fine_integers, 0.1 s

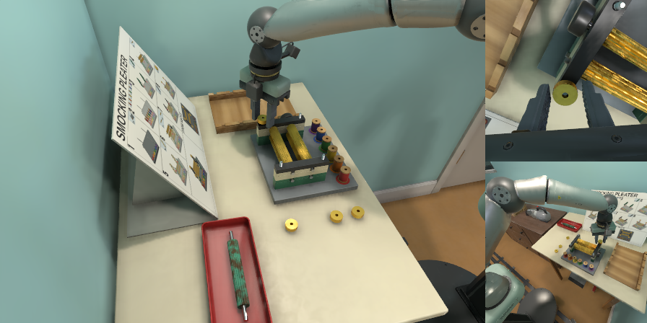R 572 -358 100, 0 0 -100, -57 83 0, 35. Camera 761 275 612, -15 -69 -71, -97 22 -1
57166,-35806,9987,9291,-30007,25,3472

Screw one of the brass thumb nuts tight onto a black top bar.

57163,-35812,9987,16626,-26657,25,3472
